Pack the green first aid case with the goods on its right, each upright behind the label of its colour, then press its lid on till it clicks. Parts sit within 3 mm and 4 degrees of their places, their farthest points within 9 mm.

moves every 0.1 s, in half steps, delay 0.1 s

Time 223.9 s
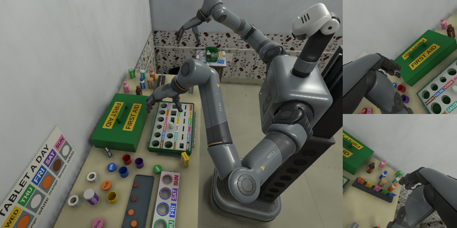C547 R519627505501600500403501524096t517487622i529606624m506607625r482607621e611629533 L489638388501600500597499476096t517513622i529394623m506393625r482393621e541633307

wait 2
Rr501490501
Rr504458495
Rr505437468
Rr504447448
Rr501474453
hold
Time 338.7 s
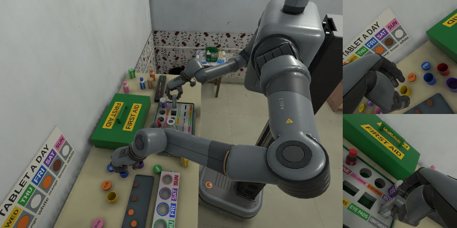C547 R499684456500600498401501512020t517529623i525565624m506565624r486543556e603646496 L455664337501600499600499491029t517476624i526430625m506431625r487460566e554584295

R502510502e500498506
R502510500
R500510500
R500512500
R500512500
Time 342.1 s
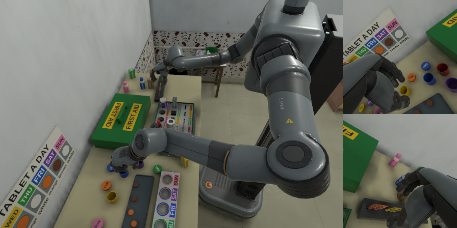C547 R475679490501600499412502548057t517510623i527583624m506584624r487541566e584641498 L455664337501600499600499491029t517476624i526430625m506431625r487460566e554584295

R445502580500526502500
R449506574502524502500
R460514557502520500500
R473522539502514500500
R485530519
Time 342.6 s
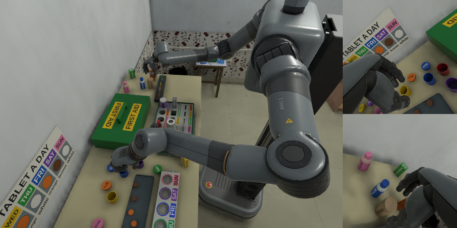C547 R461681510501600499427501568057t517510623i527583624m506584624r487541566e569634497 L455664337501600499600499491029t517476624i526430625m506431625r487460566e554584295

R496534504
R502522500500500502500
hold
hold
R500500500
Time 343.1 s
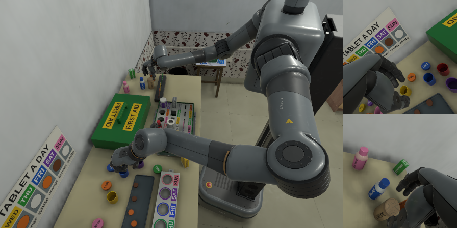C547 R459687512500600499429501570057t517510623i527583624m506584624r487541566e567633496 L455664337501600499600499491029t517476624i526430625m506431625r487460566e554584295

R500504500t500504500i500497500m500498500
R500516500t500506500i500495500m500495500
R500528500t500506500
R500532500t500505500i500495500m500495500
R500530500t500504500i500495500m500495500
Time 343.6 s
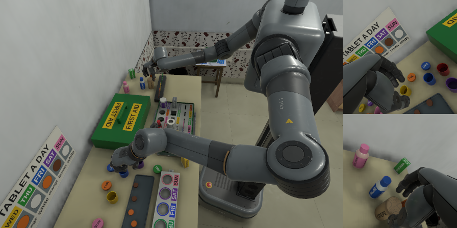C547 R459690513500600499429500570048t517515623i526579624m506580624r487541566e567633495 L455664337501600499600499491029t517476624i526430625m506431625r487460566e554584295

R500518498t500503500i500495500m500495500
Rt500503500i500495500m500496500
Rt500504500i500495500m500496500
Ri500496500m500496500
Rt500499500i500501500m500496500
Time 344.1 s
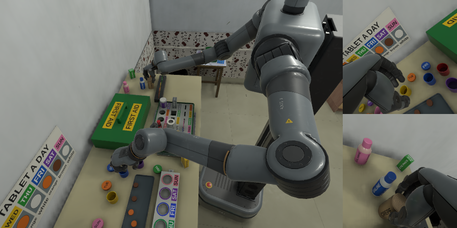C547 R459694512500600499429500570037t517519624i526572625m506573624r487541566e566633494 L455664337501600499600499491029t517476624i526430625m506431625r487460566e554584295

Ri500501500m500496500
Rt500502500i500499500m500501500
Rt500508499i500496500m500499500r500500499
R502496502t500507499r500500497e500498508
R500478502e504496512
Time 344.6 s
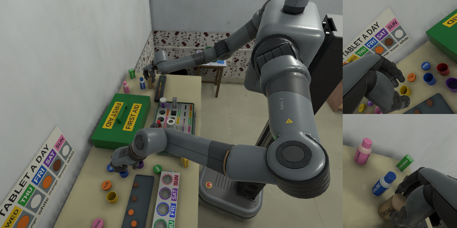C547 R459694512500600499429500570036t517519624i526572625m506571625r487541566e566633494 L455664337501600499600499491029t517476624i526430625m506431625r487460566e554584295

R500456500t501506499i500496499m500497499r500500497e504498512
R500430500t501507499r500500497e505496516
R502410498
R505402484500494500500t501509499i500495499m500496499r500500497
R509410466500488498500t501510499i500494499m500495499r500500497
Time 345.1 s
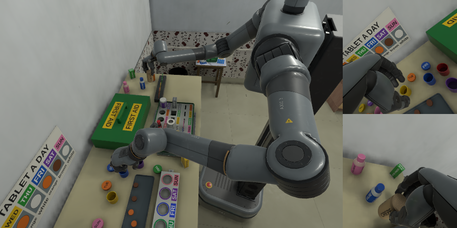C547 R459677512499600499428500570034t516521623i526571625m506571624r487541561e567632498 L455664337501600499600499491029t517476624i526430625m506431625r487460566e554584295

R516442437500478498500t501511499
R521474409500468500500t501511498i499493499r500501497
R526496397500464500500
R526502395500464500500m500495498e522518493
R528504395500464498500
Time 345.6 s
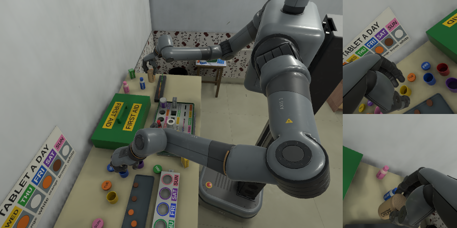C547 R464666491500600500413500549033t516521624i526571625m506571625r487542557e572635497 L455664337501600499600499491029t517476624i526430625m506431625r487460566e554584295

R528504397500462498500t502511498r500501499
R526504397498462500500
R526504395498464500500
R526504397500464500500
R528504397500464498500
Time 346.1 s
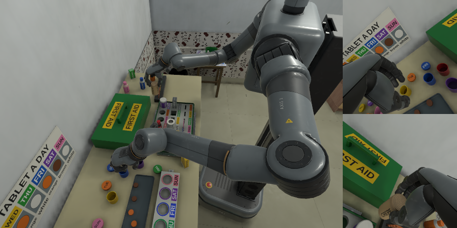C547 R472667462500600500401500516033t517521624i526571625m506570624r486543556e577639494 L455664337501600499600499491029t517476624i526430625m506431625r487460566e554584295

R528504397498464498500e494502488
R526504397498462500500
R526502397498462500500e482492497
R526502397498464500500e472484503
R526502397500464500500e464478505
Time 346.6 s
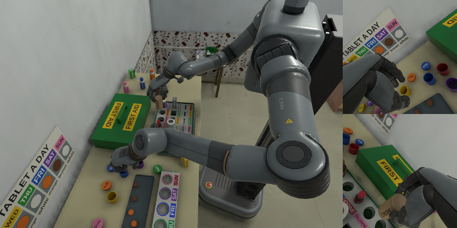C547 R479668433500600499402500480033t517521624i526571625m506570624r486543556e575639491 L455664337501600499600499491029t517476624i526430625m506431625r487460566e554584295

R526502399500464500500e460476499
R526504399498464498500e465482483
R526504397498464498500e471488467
R526506399498466500500e473490461
R525508403498466500500
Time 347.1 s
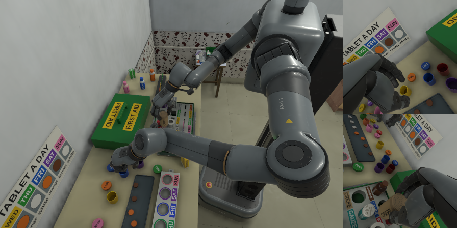C547 R486669404501600500414500448033t517521624i526571625m506570624r486543556e565634487 L455664337501600499600499491029t517476624i526430625m506431625r487460566e554584295

R521516423500472500500
R514524444500480500500
R509536468498488500500
R505546484498494500500
R502546496
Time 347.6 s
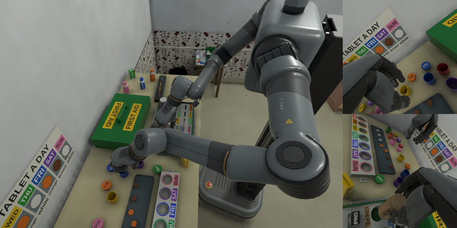C547 R490675388501600500426500433033t517521624i526571625m506570624r486543556e560633478 L455664337501600499600499491029t517476624i526430625m506431625r487460566e554584295

R502540500
R502524500
hold
hold
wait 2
R498508504498500500500
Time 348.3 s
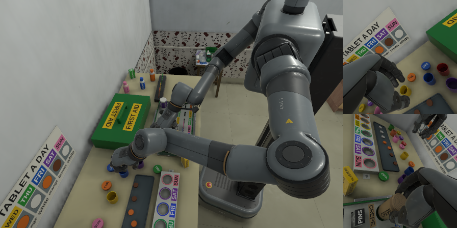C547 R491683388501600499427500432033t517521624i526571625m506570624r486543556e562634477 L455664337501600499600499491029t517476624i526430625m506431625r487460566e554584295

R498516506496500500500
R500518504496500500500
R502518502
R502522500
R500524500
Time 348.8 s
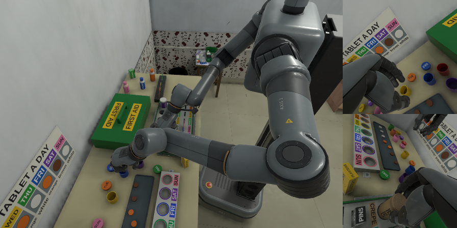C547 R491687388501600497427499432033t517521624i526571625m506570624r486543556e563635477 L455664337501600499600499491029t517476624i526430625m506431625r487460566e554584295

R500524500
R500524500
R500514500
hold
hold
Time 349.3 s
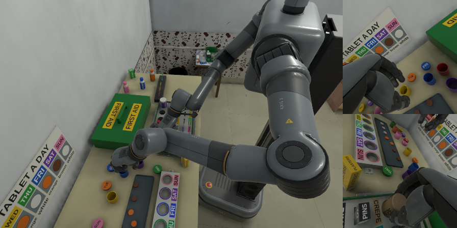C547 R491692388501600497427499432033t517521624i526571625m506570624r486543556e564636476 L455664337501600499600499491029t517476624i526430625m506431625r487460566e554584295

Rt500506499i500497499m500498499
Rt500499500i500499500m500499500
Ri500501500m500501500
Rt500498500i500502500m500502500
Rt500498500i500503500m500503500
Rt500497500i500503500m500503500
Rt500494500i501508500m500508500r500499504
Rr500499505
Rr500500506
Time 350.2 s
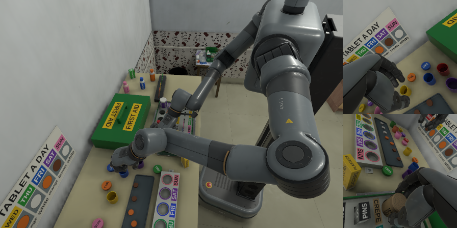C547 R491693388501600497427499432043t517516624i526576625m506575624r486542557e564636476 L455664337501600499600499491029t517476624i526430625m506431625r487460566e554584295

Rt500499500i500501500r500499506
Rr500499505
hold
Rr500499502
hold
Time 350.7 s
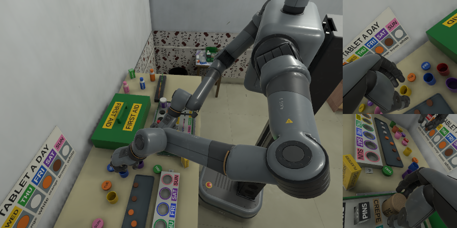C547 R491693388501600497427499432051t517513624i527580625m506580624r487541565e564636476 L455664337501600499600499491029t517476624i526430625m506431625r487460566e554584295

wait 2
R500480500
R500458504t500503500i500497500m500498501
R493440516500504500500t500505500i500495500m500496501
R487430534500506500500t500505500m500495500
R478448559500512500500t500501500i500499500m500499500
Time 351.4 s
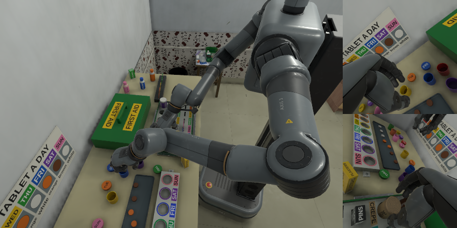C547 R490684389501600497426498433047t517515624i526578625m506579625r487540566e563635478 L455664337501600499600499491029t517476624i526430625m506431625r487460566e554584295

R469476585502516498500t500505499i500497499m500497499r500500499
R465494597502518498500t500501500i500499500m500498500r500500501e508494550
R462500599500520500500t500502500i500498500r500501500e510494548
R463502597500520500500t500505500i500496500m500497500r500500498
R465504597502518500500t500501500i500499500m500501500r500501500
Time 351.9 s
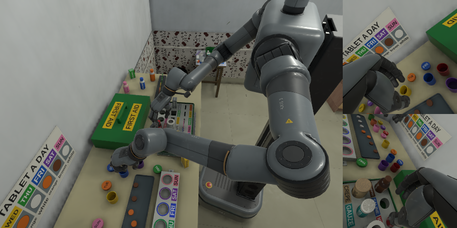C547 R482677412501600497417499445039t517519624i526575625m506574625r487540567e565634490 L455664337501600499600499491029t517476624i526430625m506431625r487460566e554584295

R465504597502518500500t500499500i500501500m500501500r500500501
R465504597500518500500
R462504599500520500500
R462502599502520500500
R465502597502520500500
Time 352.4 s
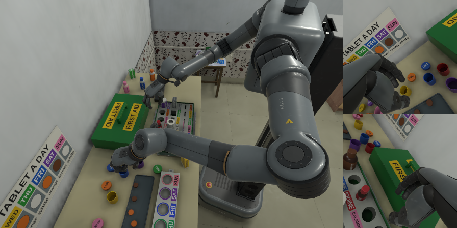C547 R472679438501600497408500460039t517519624i526574625m506575625r487541567e568632500 L455664337501600499600499491029t517476624i526430625m506431625r487460566e554584295

R465502595502518500500
R463502597500518500500
R463502595500518500500
R464502599502520500500
R465502597502520502500
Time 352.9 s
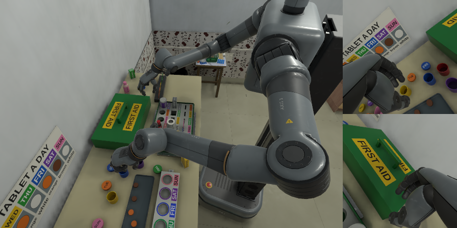C547 R461680465501600498403500477039t517519624i526575625m506575625r487541567e568628505 L455664337501600499600499491029t517476624i526430625m506431625r487460566e554584295

R465502595500520502500
R465502595500518500500
R463502597502518500500e476472507
R465502595502518500500
R469502585502518500500
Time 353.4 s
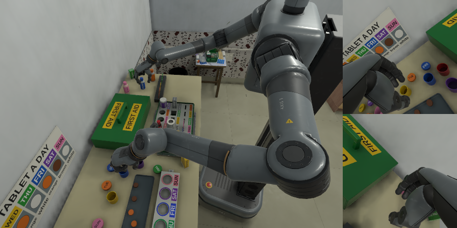C547 R451680492501600498400500495039t517519624i526575625m506575625r487541567e564623507 L455664337501600499600499491029t517476624i526430625m506431625r487460566e554584295

R473504571502514500500
R482510551500510500500
R489512532500506502500
R495508516502504502500
R498502504
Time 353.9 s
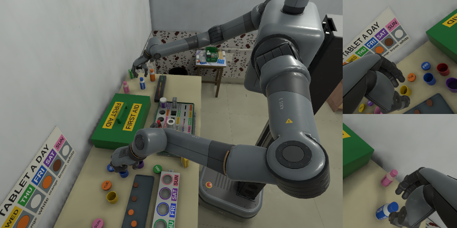C547 R445683508501600498400501507039t517519624i526575625m506575625r487541567e557618505 L455664337501600499600499491029t517476624i526430625m506431625r487460566e554584295

hold
hold
hold
hold
R500514500t500505500i500495500m500495500
R500528498
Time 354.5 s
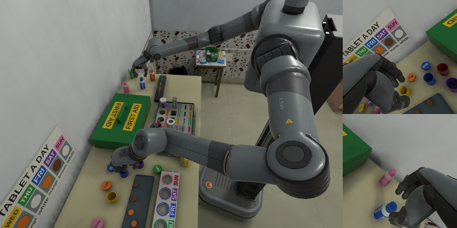C547 R445683509500600499400500508039t517519624i526575625m506575625r487541567e557618505 L455664337501600499600499491029t517476624i526430625m506431625r487460566e554584295

R500532498t500505500i500495500m500495500
R500528500t500504500i500495500m500495500
R500516500t500504500i500495500m500495500
R502506502t500504500i500495500m500495500
Rt500504500i499495500m500495500
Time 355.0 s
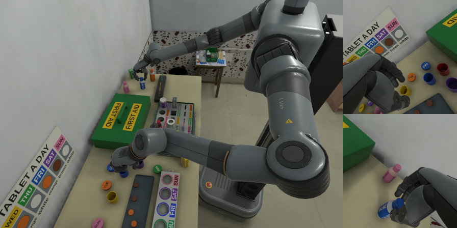C547 R445690509500600499400500508025t517526624i525567625m506567625r487541567e555618501 L455664337501600499600499491029t517476624i526430625m506431625r487460566e554584295

Rt500504500i500495500m500495500
Rt500504500i499495500m500495500
Rt500499500i500499500m500495500
Rm500494500
Rt501505499i500497499m500499499r500500499
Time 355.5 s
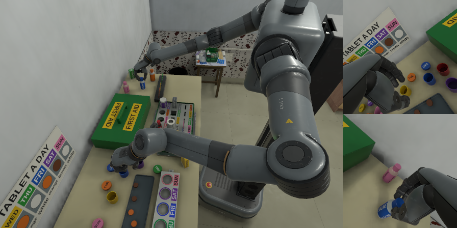C547 R445690509500600499400500508016t517528624i525562625m506561625r487541567e555619501 L455664337501600499600499491029t517476624i526430625m506431625r487460566e554584295

R500496500t501511497i500495498m500499498r500500497
R500478500t500509498i500496499m500501499
R500456500m500498499r500500497
R502430502t501507499i500495499m500497499r500500497
R502410496t501508498i500494498m500496498r500500497
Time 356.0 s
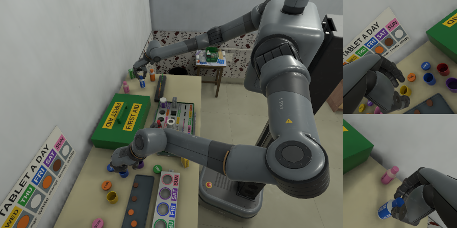C547 R445686509500600499400500508015t516530623i525562625m506561625r487541564e557618504 L455664337501600499600499491029t517476624i526430625m506431625r487460566e554584295

R509414468500494500500t501509498m500496498r500500497
R518434437500488500500t501511497i499493498m500496498r500500497e519498527
R525462415500484498500
R530486401500482498500t502511497r500501497
R530498397500482500500
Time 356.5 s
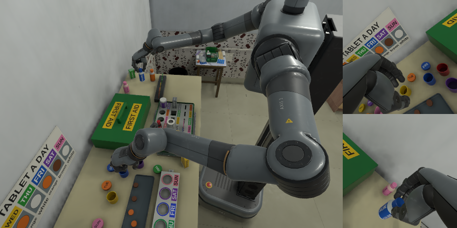C547 R448667500500600500400500502014t516530623i525561625m506560624r487541560e562618511 L455664337501600499600499491029t517476624i526430625m506431625r487460566e554584295

R530500397498482500500
R530500397498482498500r500501499
R532502397500482498500
R530500395500482500500
R530500397498482500500
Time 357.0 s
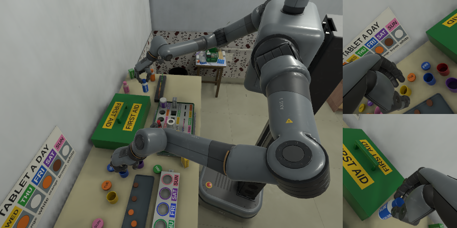C547 R457666469500600500401500483014t517530623i525561625m506560624r487542557e564623507 L455664337501600499600499491029t517476624i526430625m506431625r487460566e554584295

R532500397498480500500e493508478
R532500397500480500500e489506476
R530498397500482500500e485506469
R530500399500482498500
R530498397498482500500
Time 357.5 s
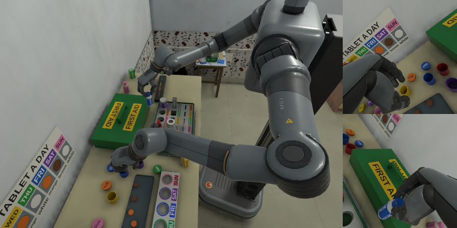C547 R465666441500600500406500466014t517530623i525561625m506560624r486542557e562626500 L455664337501600499600499491029t517476624i526430625m506431625r487460566e554584295

R530498399498482500500
R532500399498482500500
R529504403500482500500
R523512421500486500500
R516520441500490500500
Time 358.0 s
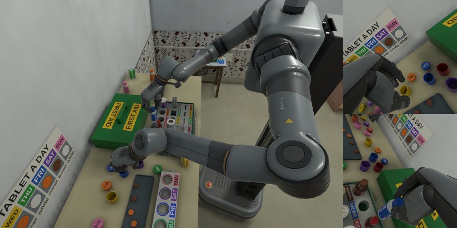C547 R473666413500600499413500450014t517530623i525561625m506560624r486542557e558628489 L455664337501600499600499491029t517476624i526430625m506431625r487460566e554584295

R511534462498494500500
R507544482498496500500
R504546494
R502538498
R500522500
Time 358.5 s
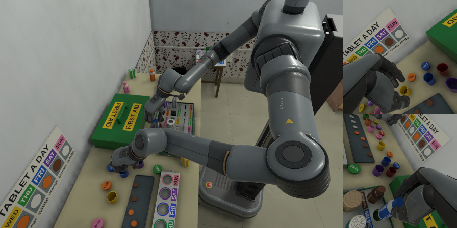C547 R476675403501600499416500445014t517530623i525561625m506560624r486542557e558630483 L455664337501600499600499491029t517476624i526430625m506431625r487460566e554584295

R500506502
hold
hold
R500500500
hold
R500504500498500500500
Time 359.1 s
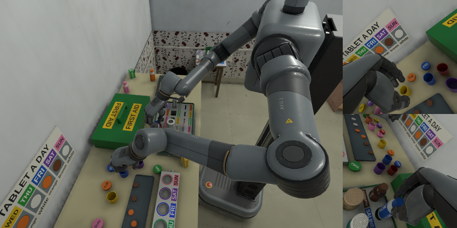C547 R476679403501600499416500446014t517530623i525561625m506560624r486542557e559631482 L455664337501600499600499491029t517476624i526430625m506431625r487460566e554584295

R502510504494500502500
R502516506494500502500
R502518504496500500500
R500520500
R500522498
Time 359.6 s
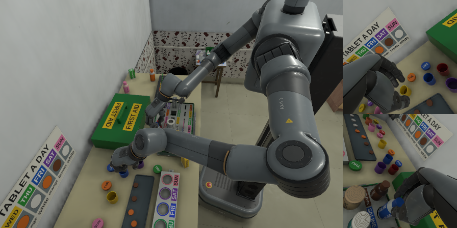C547 R476682404500600495416497446014t517530623i525561625m506560624r486542557e560632483 L455664337501600499600499491029t517476624i526430625m506431625r487460566e554584295

R500526500
R500526502
R500518502
R502508500
R502502500
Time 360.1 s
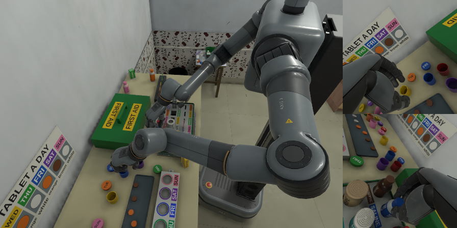C547 R476688404500600495416497446014t517530623i525561625m506560624r486542557e561633481 L455664337501600499600499491029t517476624i526430625m506431625r487460566e554584295

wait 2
R500500500t501505499i500496499m500498500
R500502500t500499500i500499500m500499500
Ri500501500m500501500
Rt500499500i500502500m500502500
Rt500498500i500503500m500503500
Rt500497500i500503500m500503500
Rt500492500i501509500m500509500r500499504
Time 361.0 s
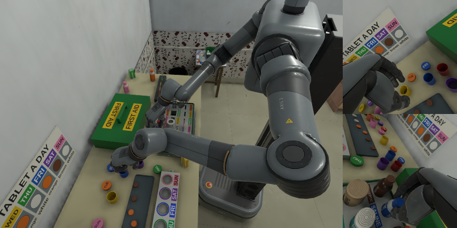C547 R476689404500600495416497446019t517528624i525564625m506562625r486542557e561633481 L455664337501600499600499491029t517476624i526430625m506431625r487460566e554584295

Rt500495500i501507500r500499505
Rr500499505
Rr500499505
Rm500501500r500499505
R500498500
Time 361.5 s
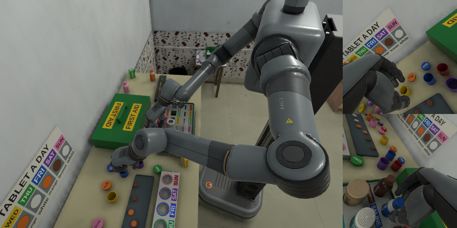C547 R476689404500600495416497446033t516522624i526571625m506571625r487541563e562633481 L455664337501600499600499491029t517476624i526430625m506431625r487460566e554584295

hold
hold
hold
R500480500e494494510
R500460506500502500500t500503500i500495500m500497500e493492518
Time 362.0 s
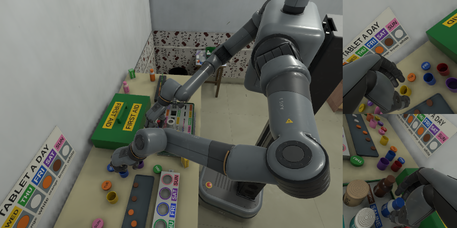C547 R476688404500600495416498446033t516522624i526572625m506571625r487540566e561633481 L455664337501600499600499491029t517476624i526430625m506431625r487460566e554584295

R501454534500508504500i500497500m500499500e509498534
R502460568500516506500t501507499i500495499m500497499r500500499
R501474592500522508500t500504500m500496500r500500501
R502490602498524508500i500497499m500498499r500500501
R502498604498524508500t500499500i500499500m500499500r500500501
